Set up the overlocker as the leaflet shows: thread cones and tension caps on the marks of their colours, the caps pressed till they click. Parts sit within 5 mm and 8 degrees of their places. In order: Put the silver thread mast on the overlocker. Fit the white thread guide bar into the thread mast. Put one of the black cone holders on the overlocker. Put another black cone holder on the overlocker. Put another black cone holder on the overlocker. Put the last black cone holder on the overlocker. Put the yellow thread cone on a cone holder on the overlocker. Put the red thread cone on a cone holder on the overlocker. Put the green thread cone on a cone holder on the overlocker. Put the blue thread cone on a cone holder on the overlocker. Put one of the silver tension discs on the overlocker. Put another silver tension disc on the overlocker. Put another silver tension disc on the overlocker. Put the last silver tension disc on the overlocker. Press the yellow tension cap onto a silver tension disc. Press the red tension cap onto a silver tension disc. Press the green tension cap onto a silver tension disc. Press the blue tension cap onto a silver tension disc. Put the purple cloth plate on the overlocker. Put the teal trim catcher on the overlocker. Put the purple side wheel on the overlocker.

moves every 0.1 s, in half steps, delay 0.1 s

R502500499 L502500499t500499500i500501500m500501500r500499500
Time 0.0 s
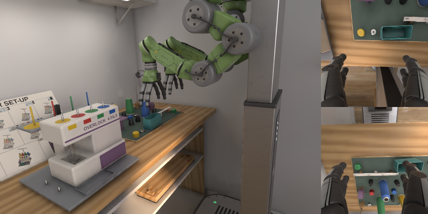C516 R517561554500600500446500416126t518426647i518574647m482574647r482426647e588526539 L489561496500600500554500584126t518574647i518426647m482426647r482574647e545526452

R512508497t500506500i500494500m500494500r500506500 L496500501500506500500t500494500i500506500m500506500r500494500
R524522491t500512500i500489500m500489500r500511500 L488500501500516500500t500488500i500512500m500512500r500488500
R534532488t500511500i500489500m500489500r500511500 L480500502500526500500t500489500i500511500m500511500r500489500
R538534487t500509499i500490499m500490499r500510499 L474502503500534500500t500491500i500511500m500511500r500489500
R538534487t500506500i500489500m500489500r500511500 L470502504501538502500t500494500i500511500m500511500r500489500
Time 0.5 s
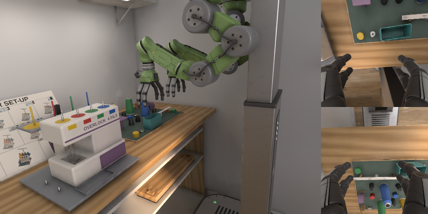C516 R523567552500600500446500416105t518439647i518561647m482561647r482439647e594530537 L485562497500600500568500574105t518560647i518440647m482440647r482560647e542527454

R538536487t500505500i500489500m500489500r500511500 L468502505501540502500t500495500i500511500m500511500r500489500
R538536487t500505500i500488500m500488500r500512500 L468502505500540500500t500495500i500511500m500511500r500489500
R538536487t500507500i500489500m500489500r500511500 L468502505500540500500t500493500i500511500m500511500r500489500
R538536487t500508500i500489500m500489500r500511500 L468502503501540502500t500492500i500511500m500511500r500489500
R537536485t500508500i500488500m500488500r500512500 L469502501501540502500t500492500i500511500m500511500r500489500
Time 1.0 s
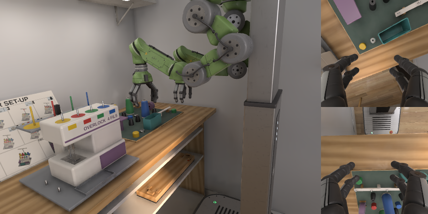C516 R532576549500600500446500416078t518449647i518543647m482543647r482457647e605536535 L476562498500600500589500545078t518550647i518457647m482457647r482543647e536528458

R537536485t500509500i500488500m500488500r500512500 L470502498501540502500t500492500i500512500m500512500r500488500
R538536487t500509500i500488500m500488500r500512500 L472502496501538502500t500491500i500512500m500512500r500488500
R538536487t500509500i500495500m500495500r500505500e542520494 L471500494501538502500t500491500i500511500m500511500r500489500e489504505
R538536487t500511500i500495500m500495500r500505500 L472500489500540500500t500489500i500506500m500506500r500494500
R538534487i500499500m500499500r500501500 L473500487500540500500t500488500i500504500m500504500r500496500
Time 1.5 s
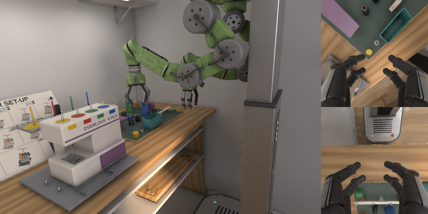C516 R541585546500600500446500416052t518462647i518531647m482531647r482469647e614540534 L469563498500600500599500514050t518538647i518472647m482472647r482528647e531528461

R536532488t500507499i500486497m500486497r500514497 L473500485500540500500t500497499i500506498m500506498r500494498
R524524491t500502500i500499500m500499500r500501500 L476500480501540502500t500488497i500520494m500520494r500480494
R511512495t500505499i500495499m500495499r500505499 L476500476501540502500t500498500i500501500m500501500r500499500
Rt500502500i500505501m500505501r500495501 L478500473500540500500t500489498i500509498m500509498r500491498
L477500471500540500500t500501501i500489503m500489503r500511503
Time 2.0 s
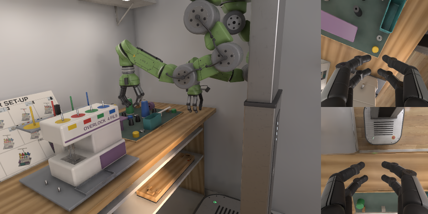C516 R547591543500600500446500416036t518472646i518524646m482524646r482476646e622542534 L462564492500600500597500475026t518525646i518482645m482482645r482518645e526529461

L479498469501540502500
L479500464498540501500i500491502m500491502r500509502
R502498499 L479498462498538501500
L481498462500538500500
L484500467501534502500
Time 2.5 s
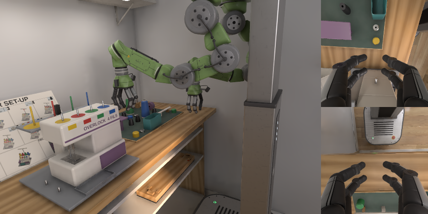C516 R547590543500600500446500416040t518472646i518528647m482528647r482472647e622542534 L456563483501600500582500443035t518526646i518475647m482475647r482525647e524529460

L487500475501528502500
L491498484498518501500
hold
hold
hold
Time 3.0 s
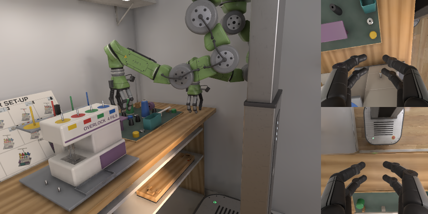C516 R547590543500600500446500416040t518472646i518528647m482528647r482472647e622542534 L454563479500600500573500432035t518526646i518474647m482474647r482526647e522529460

hold
hold
hold
R502500499 L504498499
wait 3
B500500499
B498499492
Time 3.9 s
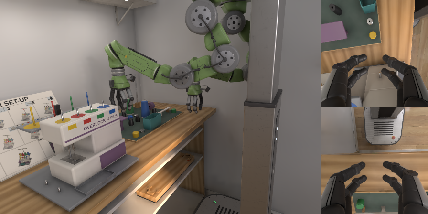C516 R547590543500600500446500416040t518472646i518528647m482528647r482472647e622542534 L454563479500600500573500432035t518526646i518474647m482474647r482526647e523529460

B494498479
B490497465
R506498498 B486496452
B483495440
B481495431
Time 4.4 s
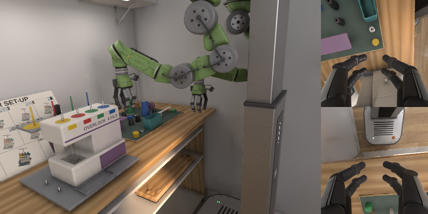C516 R558590546500600500436500423040t518472646i518528647m482528647r482472647e634542527 L458564493500600500565500424035t518526646i518474647m482474647r482526647e526529467

B479495425
B478494422
B478494422
B479494424
B480495430
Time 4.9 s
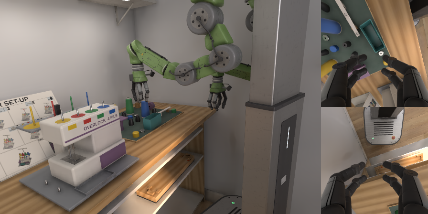C516 R586590547500600500418500443040t518472646i518528647m482528647r482472647e654542508 L476563523500600500542500409035t518526646i518474647m482474647r482526647e533529480

B482495437
B485496447
R499500498 B489497460
B493498474
B497499487
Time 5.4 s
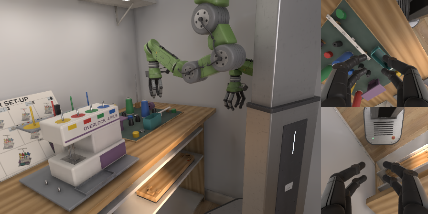C516 R605590543500600500409500459040t518472646i518528647m482528647r482472647e663542494 L492563539500600500525500403035t518526646i518474647m482474647r482526647e539529486

B500500491
B501500483
B501500468
B501501454
B502501443
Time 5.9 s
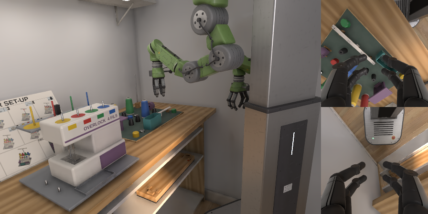C516 R611590542500600500406500467040t518472646i518528647m482528647r482472647e665542488 L498564548500600500517500401035t518526646i518474647m482474647r482526647e541529492

B502501434
B502501427
B502502423
B503502421
B503502423
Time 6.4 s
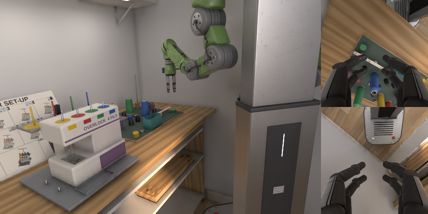C516 R627590540500600500400500491040t518472646i518528647m482528647r482472647e666542473 L520563574500600500492500400035t518526646i518474647m482474647r482526647e547529509

B502501428
B502501436
B502501445
B502501457
B501500471
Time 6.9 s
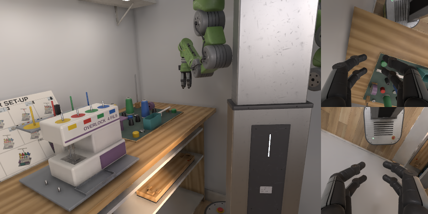C516 R642590534500600500401500514040t518472646i518528647m482528647r482472647e664542461 L545563592500600500469500405035t518526646i518474647m482474647r482526647e556529522

B500500485
L499500498
hold
hold
hold
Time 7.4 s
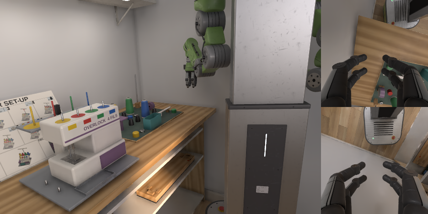C516 R644590532500600500402500518040t518472646i518528647m482528647r482472647e663542459 L549563594500600500465500406035t518526646i518474647m482474647r482526647e557529523

hold
R501524496 L479492512502502501500
R500552492 L451486526505502505500e487490520
R499578488e504512493 L426480540508502506500e480486533
R500594485e504500491 L414476548510504507500e476486540
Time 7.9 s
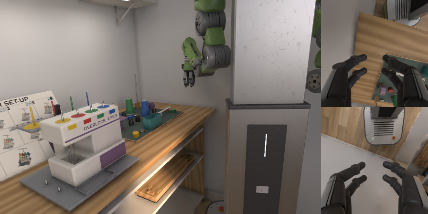C516 R644598532500600500402500518040t518472646i518528647m482528647r482472647e664544458 L543562598498600502464501407035t518526646i518474647m482474647r482526647e555527527

R500602485e505494490 L407472552511506509500e470486546
R500604485e504498493 L405474552511504509500e467482545
R501604483e503502495 L403474553511504509500e465484545
R501604483 L403472553513504511500
R501604483 L403472553513506511500
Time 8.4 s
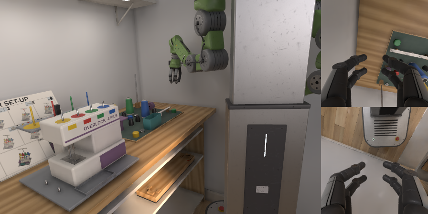C516 R644624528500600499402501518040t518472646i518528647m482528647r482472647e665545457 L518556612492599510460506408035t518526646i518474647m482474647r482526647e546523540

R500596485 L405470552512506511500
R501580487 L404470548511504509500
R499558490 L402468543509504508500
R500532494 L397466534507506509500
L395462526504506507500
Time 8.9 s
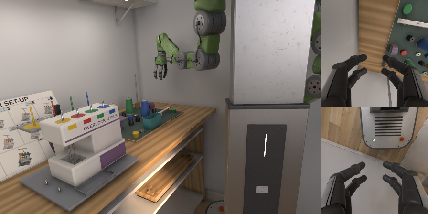C516 R644644526500600499402500518040t518472646i518528647m482528647r482472647e665549459 L496550624487598517456510411035t518526646i518474647m482474647r482526647e536519550

L397460517500506506500
L396456509497506505500
L396454501494506502500
L395454495492506500500
L400454491492506500500e432426526
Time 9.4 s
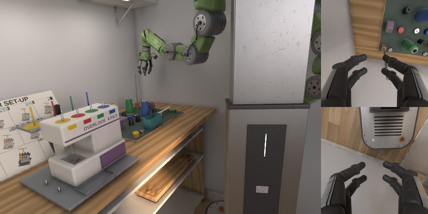C516 R644645525500600500402500518040t518472646i518528647m482528647r482472647e665549459 L466539628485598514451505413035t518526646i518474647m482474647r482526647e516500561

L406458492492506502500
L431474491494506502500
L459488493
L484502496499502502500
L495504497
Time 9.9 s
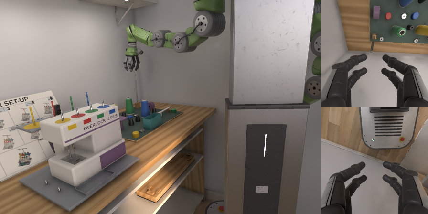C516 R644645525500600500402500518040t518472646i518528647m482528647r482472647e665550459 L447533627486599509447501415035t518526646i518474647m482474647r482526647e506487564

L501504498
hold
L501498498
hold
hold
hold
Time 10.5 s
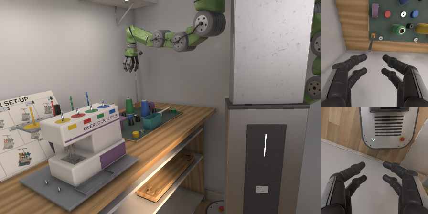C516 R644645525500600500402500518040t518472646i518528647m482528647r482472647e665550459 L447534627485598509447500415035t518526646i518474647m482474647r482526647e506488564

L503496497
R502500499 L506494498
hold
hold
hold
Re498488507 L510518505t500496500i500505500m500505500r500495500
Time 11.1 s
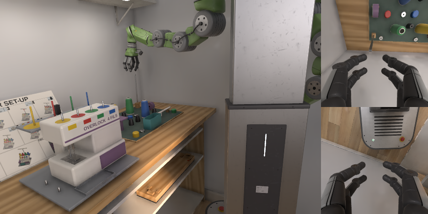C516 R644645525500600500402500518040t518472646i518528647m482528647r482472647e665550459 L447534627485598509447500415035t518526646i518474647m482474647r482526647e506488564

L518540512498500501500
L515560510t500496500i500505500m500505500r500495500
L509570504t500496500i500504500m500504500r500496500
L504568499t500496499i500506498m500506498r500494498
L501566496t500488496i500519493m500519493r500481493
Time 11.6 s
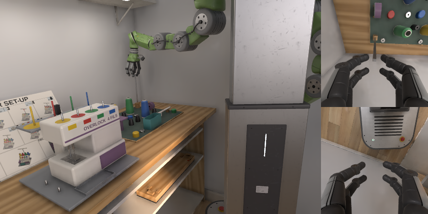C516 R644646525500600500402500518040t518472646i518528647m482528647r482472647e664548460 L450547629485599508447499415024t518520646i518480647m482480647r482520647e508495565

L501554496501500502500t500498500i500504499m500504499r500496499
L501540498t500492497i500512496m500512496r500488496
L504520499t500505503i500490504m500491504r500509504
Lt500505502i500491503
Lt500506502i500489503
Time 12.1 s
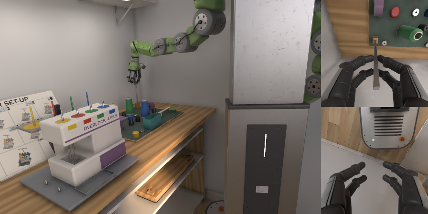C516 R644645525500600500402500518040t518472646i518528647m482528647r482472647e664548460 L450558629485599508447498415007t518513645i518491644m482492643r482508643e509499565

Lt500502501i500496501
Lm500498500r500502500
Lt500497500i500503500m500503500r500497500
Lt500494500i500505500m500505500r500495500
Lt500494500i500505500m500505500r500495500
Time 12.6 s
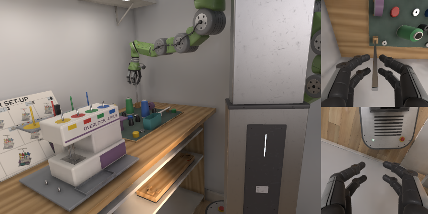C516 R644645525500600500402500518040t518472646i518528647m482528647r482472647e664548460 L450558629484598508447498415016t518516647i518483647m482485647r482515647e509499565

Lt500494500i500505500m500505500r500495500
Lt500494500i500505500m500505500r500495500
Lt500494500i500505500m500505500r500495500
Lt500499500i500503500m500506500r500494500
Lt500497499i500503499m500502499r500498499
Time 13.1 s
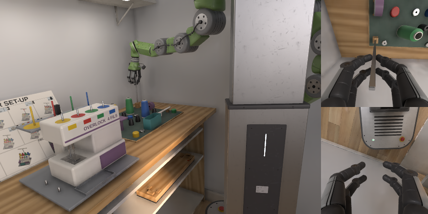C516 R644645525500600500402500518040t518472646i518528647m482528647r482472647e664548460 L450558629484598508447498415005t518509648i518488647m482491647r482509647e509499565

Lt500487493i500518491m500515492r500485492
Lt500477487i500531482m500528482r500472482
L501492498t500471481i500540472m500536473r500464473
L501468498t500472482i500539473m500535475r500465475
L501438498t500473483
L501410496
